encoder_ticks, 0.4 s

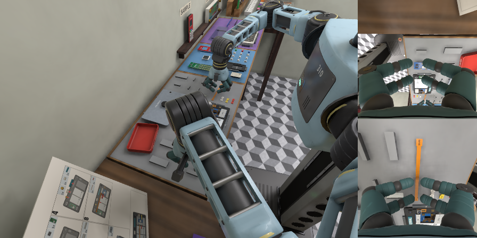R joints 81 64 -93 124 -100 83 68, 386 -221 14, 0 0 -100, -99 12 0, 10, tips 19 -13 109, 19 13 109, -19 13 109, -19 -13 109. L joints 86 74 -77 125 -80 93 45, 379 246 131, -2 -13 -99, 99 -12 0, 16, tips 19 16 109, 19 -16 109, -19 -16 109, -19 15 109. Torso joints 618. Base. Camera 318 499 586, 24 -64 -73, -95 -30 -5
2967,2777,987,3461,912,2987,2818,10,19,-13,109,19,13,109,-19,13,109,-19,-13,109,3029,2893,1174,3473,1141,3105,2556,16,19,16,109,19,-16,109,-19,-16,109,-19,15,109,618,0,0,2048

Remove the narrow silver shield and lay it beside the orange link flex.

2980,2564,1008,3398,925,3033,2964,9,19,-12,110,19,13,110,-19,13,110,-19,-13,110,3029,2893,1174,3473,1142,3105,2556,16,19,16,110,19,-16,109,-19,-16,109,-19,16,109,617,0,0,2048
